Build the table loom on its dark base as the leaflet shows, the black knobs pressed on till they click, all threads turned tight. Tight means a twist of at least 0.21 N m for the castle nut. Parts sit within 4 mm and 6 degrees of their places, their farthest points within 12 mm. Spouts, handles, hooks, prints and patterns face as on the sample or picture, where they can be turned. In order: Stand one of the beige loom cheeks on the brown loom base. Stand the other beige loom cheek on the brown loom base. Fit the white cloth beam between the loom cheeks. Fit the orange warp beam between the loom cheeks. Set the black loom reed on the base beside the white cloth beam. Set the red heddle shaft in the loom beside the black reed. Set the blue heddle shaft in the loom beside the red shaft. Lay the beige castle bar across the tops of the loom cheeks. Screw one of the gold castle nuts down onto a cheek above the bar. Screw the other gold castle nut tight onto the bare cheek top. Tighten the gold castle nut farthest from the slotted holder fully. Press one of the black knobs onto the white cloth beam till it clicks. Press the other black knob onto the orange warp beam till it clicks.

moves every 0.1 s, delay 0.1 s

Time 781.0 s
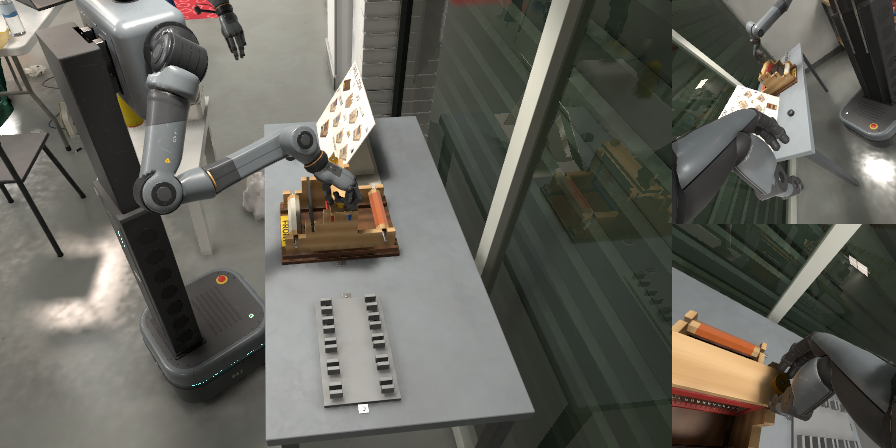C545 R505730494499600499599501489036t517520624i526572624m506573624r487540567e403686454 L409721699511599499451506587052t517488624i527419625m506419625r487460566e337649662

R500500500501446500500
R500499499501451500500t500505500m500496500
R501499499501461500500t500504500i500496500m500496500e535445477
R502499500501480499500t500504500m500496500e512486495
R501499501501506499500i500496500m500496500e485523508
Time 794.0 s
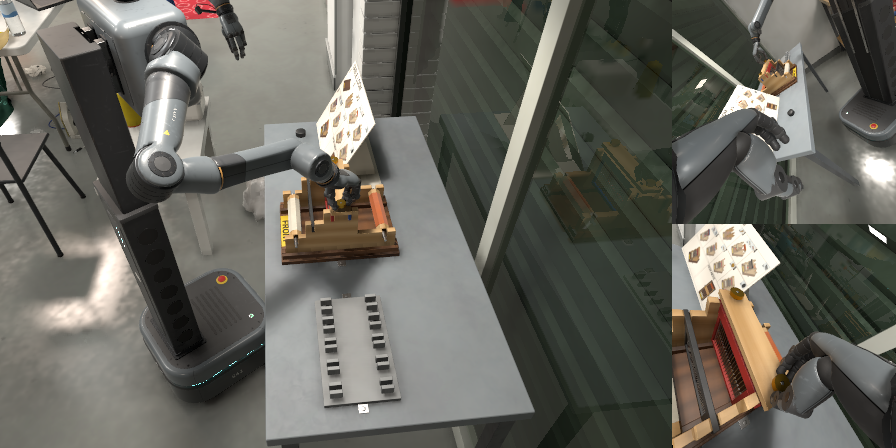C545 R505731493500600500577500564023t517526623i525565624m506564624r487540567e413657433 L409721699511599499451506587052t517488624i527419625m506419625r487460566e337649662

R500500500500550500500t502518495i499493498m500491496r500500497
R501501500500553500500t503523493i499489497m500488495
R501501500500555500500i499489497m500488495r500500497
R501500500499555500500t502522492i499488496m500487495r500500497
R501501500499555500500e521538553
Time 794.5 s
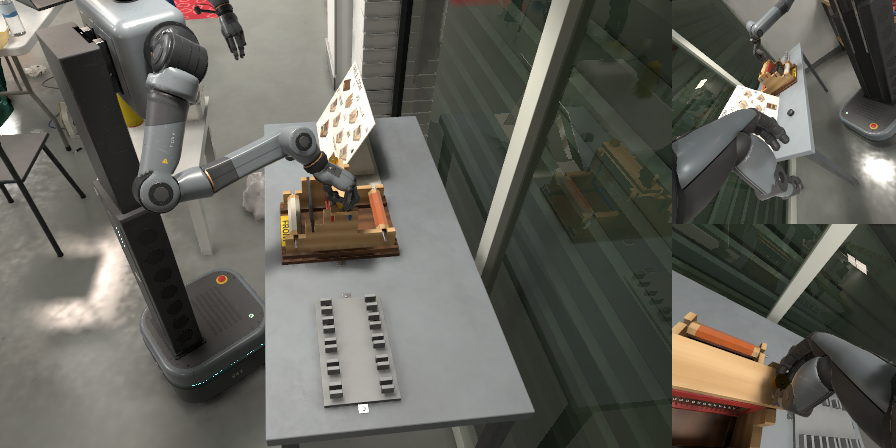C545 R505730494499600501595501468018t517530623i525565624m506564624r487540563e400689458 L409721699511599499451506587052t517488624i527419625m506419625r487460566e337649662

R501501500500555500500r500500497e532528543
R501500500500550500500t502512497i500494499m500493498r500500499e537519532
R501500500499540500500t501501500i500499500m500499500r500500501
R500500500499527501500t501499500i500501500m500501500
R500500500500513501500t501499500i500502500m500501500
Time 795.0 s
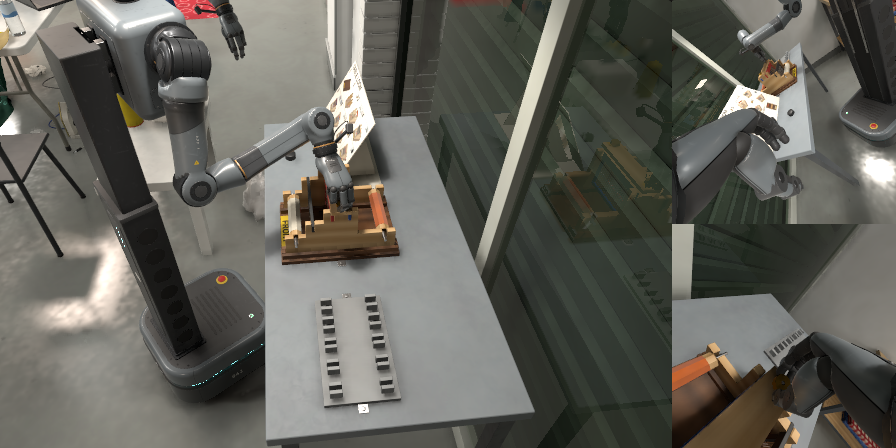C545 R505730495500600501536501407020t516528623i525565624m506565625r487540561e415703481 L409721699511599499451506587052t517488624i527419625m506419625r487460566e337649662

Rt501499500i500502500m500502500
Rt500498500i500503500m500502500
Rt500494500i501506500m500506499r500500502
Rr500500503
R500500500499499500500i500503500m500504500r500500504
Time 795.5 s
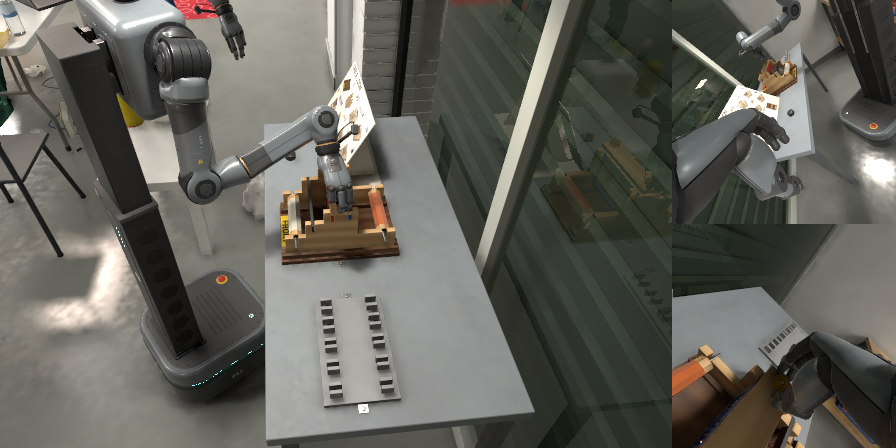C545 R505730494500600501530501405030t516524623i526571624m506570624r487540563e417705484 L409721699511599499451506587052t517488624i527419625m506419625r487460566e337649662

R500500499499489500500t500498501
R500500499500476500500r500500502e485490471
R499499499500462500500
R499499499500452500500
R499499499501447500500e473464444
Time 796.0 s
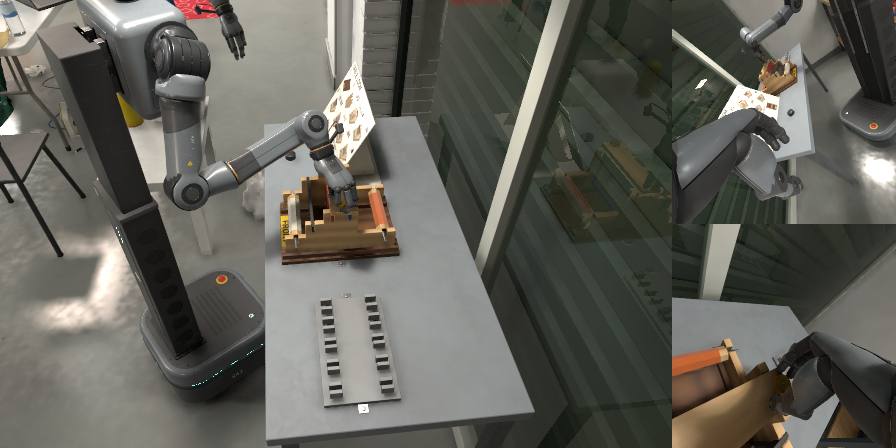C545 R505730494499600499568500427035t516521624i526573624m506573624r487540566e412700473 L409721699511599499451506587052t517488624i527419625m506419625r487460566e337649662

R499499500501446499500
R499499500501446499500
R500499500500446500500t500503499i500499500m500498500e503443447
R500499500500446500500t500506499i500496500m500495500
R501499500501447500500t500505500
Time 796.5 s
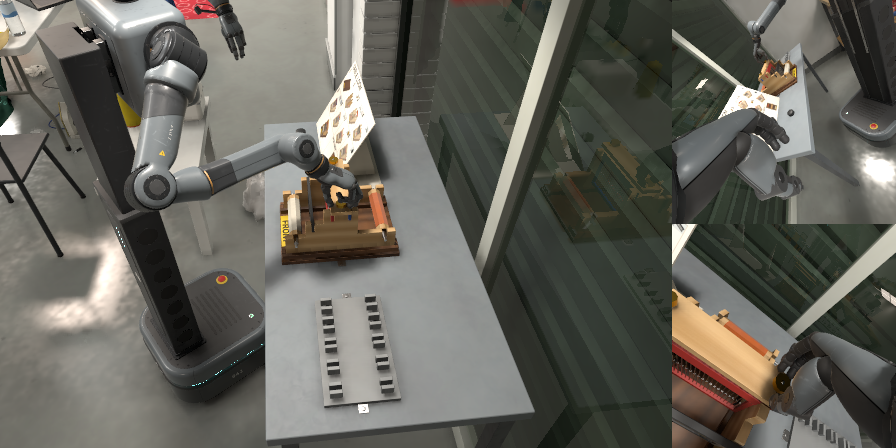C545 R504731494499600499598501520033t516523623i526572624m506572624r487540566e404676444 L409721699511599499451506587052t517488624i527419625m506419625r487460566e337649662

R501499499502456500500i500496500m500495500
R501498500502469500500t500503500i500496500m500495500e536446484
R502499500501493499500t500503500i500496500
R501499500500517499500t501503499i500499500m500499499
R499499500500535500500t502513497i500496499m500496498r500500498
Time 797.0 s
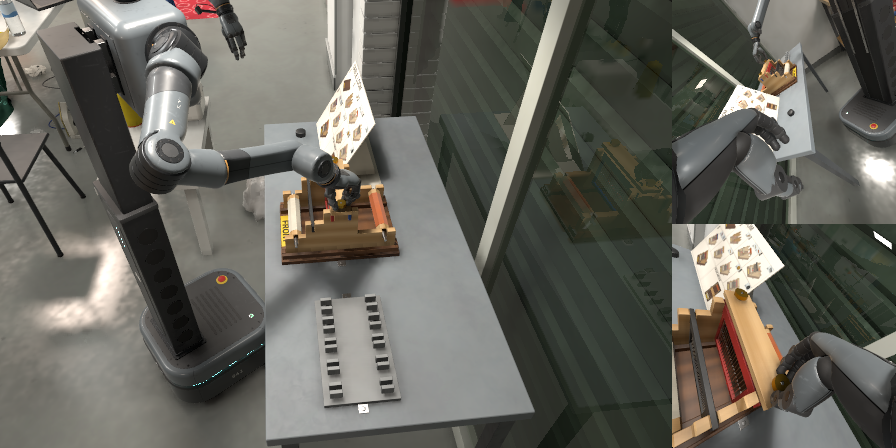C545 R505731493500600500577500564022t516526624i525566624m506564624r487540566e418649430 L409721699511599499451506587052t517488624i527419625m506419625r487460566e337649662

R499500501500547500500t503522493i499492497m500492496r500500497
R501500501500552500500t503523492i499489497m500488495
R502500501500554500500t502523492i499488496m500486495r500500497
R502500500500555500500r500500497
R501500500499555500500i499489497m500487495e513545553
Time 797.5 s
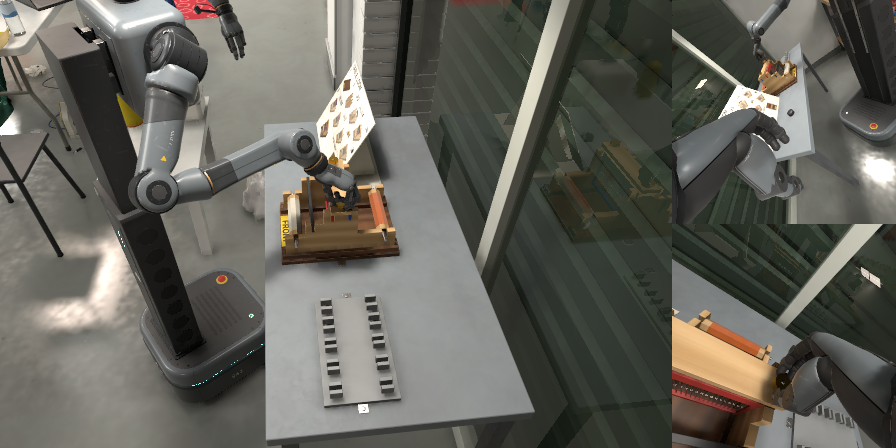C545 R505731494499600501598501480018t516530623i525565624m506565624r487540563e402683451 L409721699511599499451506587052t517488624i527419625m506419625r487460566e337649662

R501500499499555500500t503523492r500500497
R501500499499554500500t503520494i499491498m500489496
R501500500499547500500t501509498i500497499m500495499r500500499e528524548
R500500500499536500500t500500499i500501500m500501500r500500502
R500500499500522500500t500499500i500501500 L501500499
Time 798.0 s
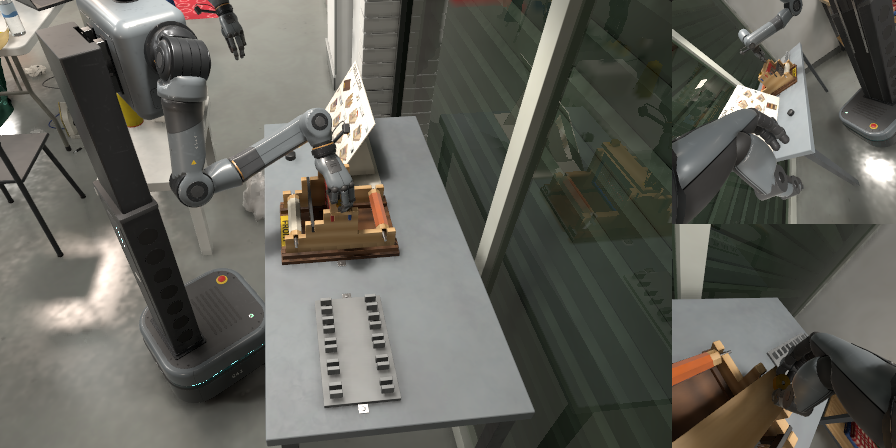C545 R505730495500600500542500409020t515529623i525565624m506565625r487540559e413703479 L409721699511599499451506587052t517488624i527419625m506419625r487460566e337649662

R500500499t500499500i500502500m500502500 L500499499
Rt501498500i500502500m500502500
Rt501496500i500505500m500504500
Rt501494500i501506500m500505500r500500503
Ri500504500r500500504
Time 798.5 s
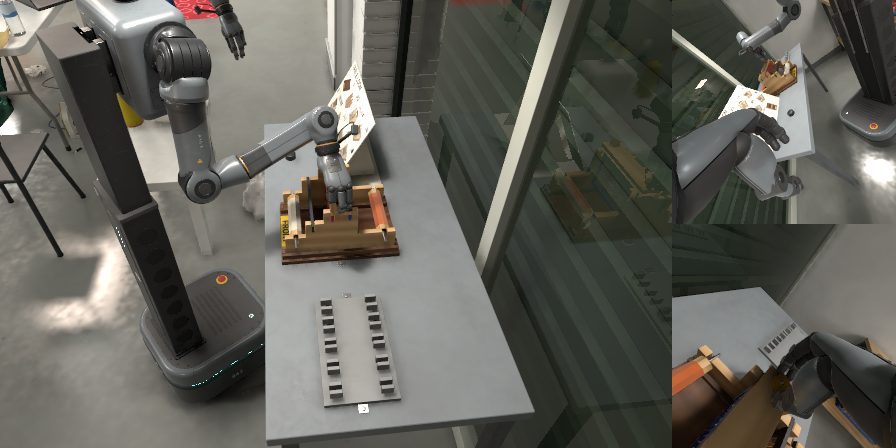C545 R505730494500600500530500405028t516525623i526569624m506569624r487540562e417705485 L409721699511599499451506587052t517488624i527419625m506419625r487460566e337649662

R500500500500498500500r500500504
R500500500500488500500
R500500500500475500500
R499499499500461500500r500500501e477483457
R499499499500451500500
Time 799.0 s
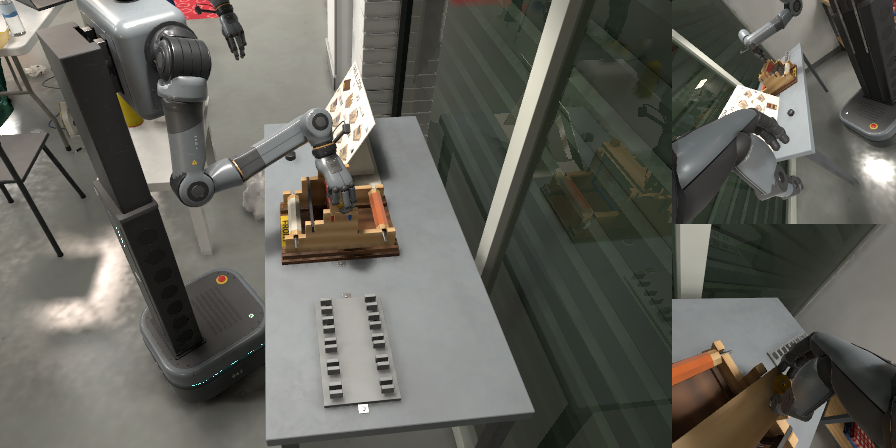C545 R505730494499600500548500412035t516521623i526572624m506572625r487540566e413703480 L409721699511599499451506587052t517488624i527419625m506419625r487460566e337649662

R499499500500447500500e474465444
R499499500500446499500
R499500500501446500500
R500499500501446500500t500502500i500498500m500497500e503443446
R500499500501446500500t500505500i500496500m500495500
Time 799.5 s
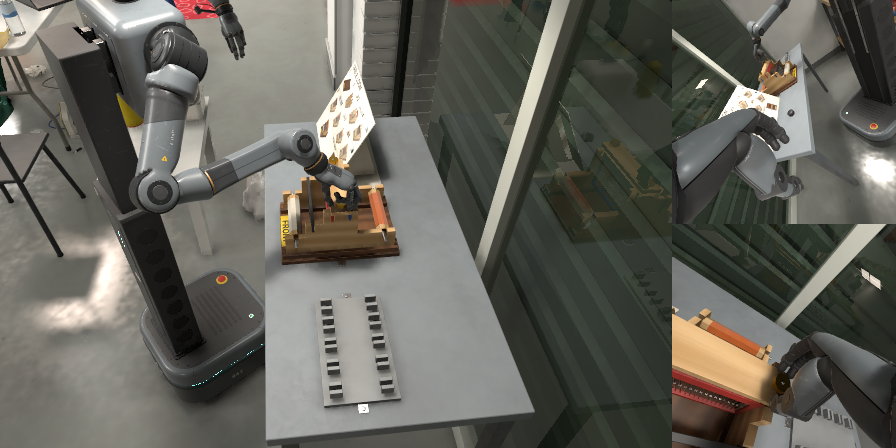C545 R505731494499600499600501501035t516521623i526572624m506572625r487540567e402683451 L409721699511599499451506587052t517488624i527419625m506419625r487460566e337649662

R500499499501448500500m500495500
R501499499501457500500t500504500i500496500m500495500e537436470
R502499500501470499500t500503500i500497500m500496500e524467488
R501499500501495499500t500503500i500496500e495509503
R500499500501520500500t500499500i500501500m500499500
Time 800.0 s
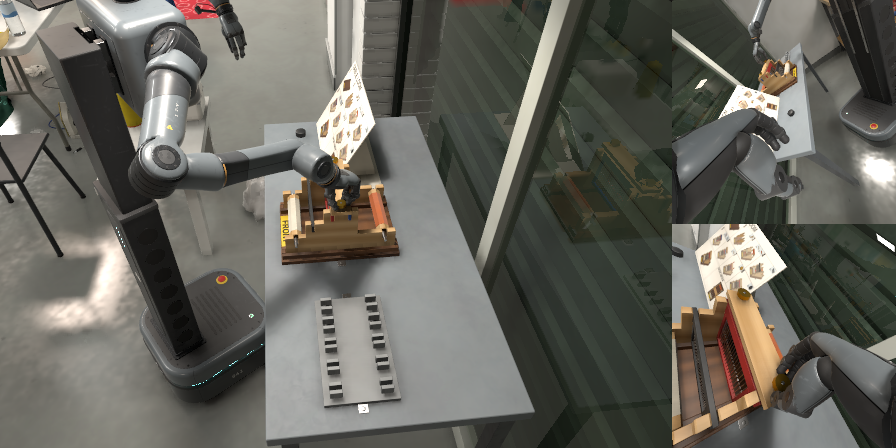C545 R505731493500600500572500569023t517526623i525566624m506565625r487540567e417652431 L409721699511599499451506587052t517488624i527419625m506419625r487460566e337649662

R499499500500537500500t501509498i500497499m500496498r500500499
R499500500500547500500t502518495i499493498m500492497r500500497
R500500501500552500500t503524492i499489497m500488495
R501500501500554500500i499489497m500487495r500500497
R501500500499555500500t503522493i499488497m500486495r500500497
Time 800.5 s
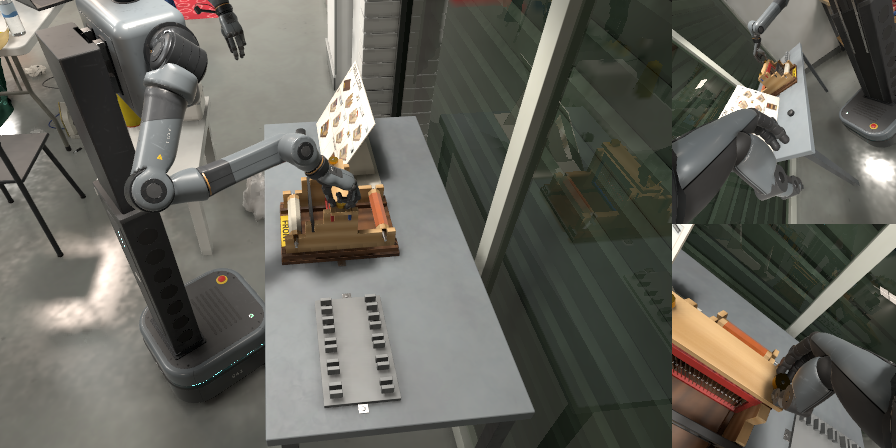C545 R505731494499600501600501498019t516529623i525565624m506565624r487540564e401681449 L409721699511599499451506587052t517488624i527419625m506419625r487460566e337649662

R501500500499555500500r500500497
R501500500500555500500m500486494r500500497e526532550
R501500500500553500500t503521493i499491497m500488495r500500497e537521535
R501500500499545500500t502518495i499492498m500490496e535515528
R500500500499534500500t502514496i500494498m500492497r500500498
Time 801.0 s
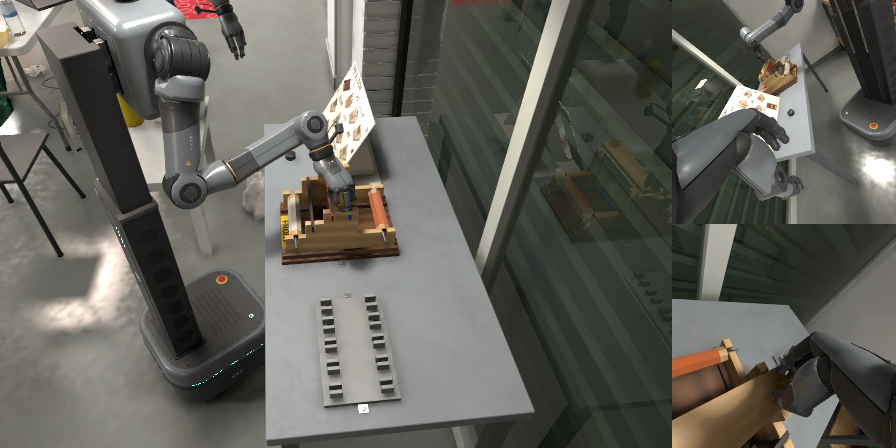C545 R505730494500600501553501415019t516529623i525564624m506564625r487540559e410701476 L409721699511599499451506587052t517488624i527419625m506419625r487460566e337649662

R500500500499518500500t501505499i500498500m500497499r500500501
R500500499499504501500t501500500i500501500m500501500
R500500499500498500500t500499500i500501500
R500500499500495500500t500499500i500502500m500501500
R500500499500486500500t500498500i500502500m500502500
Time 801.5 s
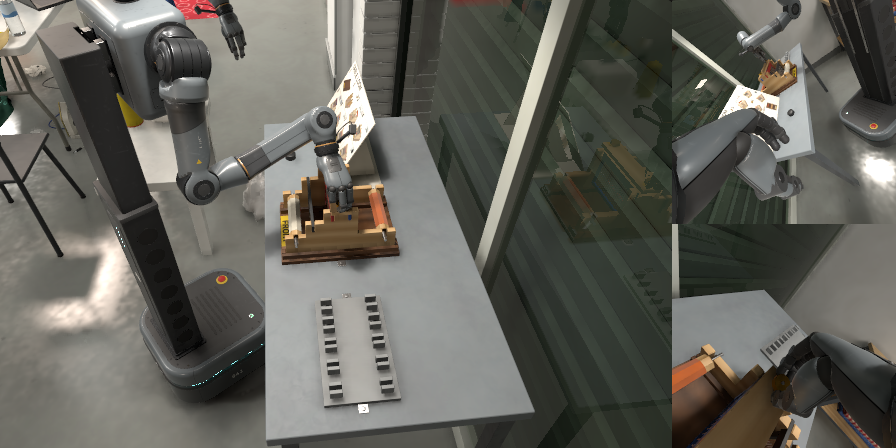C545 R505730494500600500535500406023t516527623i525566624m506566625r487540560e416704483 L409721699511599499451506587052t517488624i527419625m506419625r487460566e337649662

R500500500500476500500t500497500i500503500m500503500
R499499499500464500500i500502500e479481459
R499499499500453500500i500501500m500502500
R499499499500449500500i500501500m500502500r500500503
R499500500501448500500r500500505e482458447
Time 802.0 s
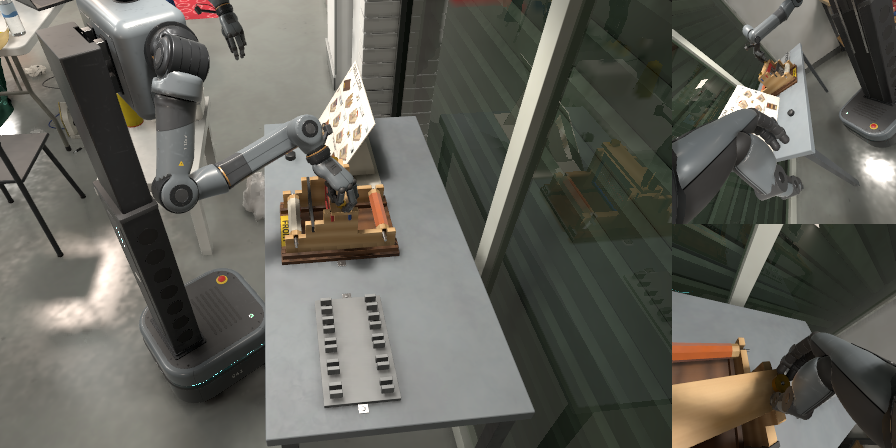C545 R505731494499600499584500446029t516524623i526569624m506569625r487540560e407696466 L409721699511599499451506587052t517488624i527419625m506419625r487460566e337649662

R500499500501448500500r500500505
R500499500501448500500r500500504e504444449
R500499500501448499500
R501499500501449499500
R501499499501459500500
